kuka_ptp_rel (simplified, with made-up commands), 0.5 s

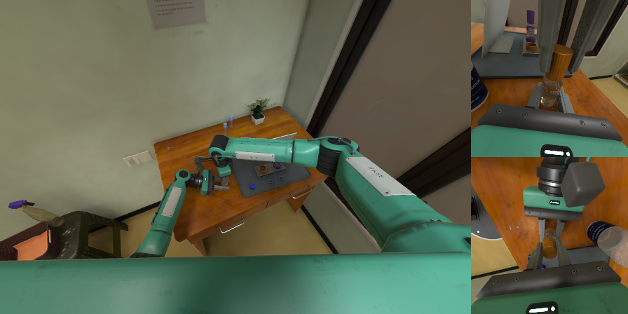R joints 65 10 -93 81 -114 79 -33, 547 48 96, 0 0 -100, 95 31 0, 27. L joints 13 3 -8 69 77 -79 84, 549 37 23, 4 -94 -33, -100 -4 -1, 30. Torso joints 725. Base. Head -1 52. Camera 131 -1 776, 62 -1 -79, -2 -100 0

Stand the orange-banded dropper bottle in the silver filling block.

R: PTP_REL {A1 -5.13, A2 -0.17, A3 7.20, A4 -0.30, A5 -5.77, A6 4.86, A7 55.43}
R: GRIP(20.5)
L: GRIP(24.1)
